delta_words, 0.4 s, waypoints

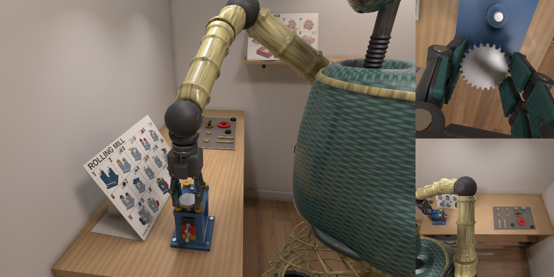R -60 434 523, 0 100 0, 98 0 -20, 49. Base. Camera 624, -1 44 90, 100 1 0

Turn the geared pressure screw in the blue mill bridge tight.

R up 2 open 15 B500500500
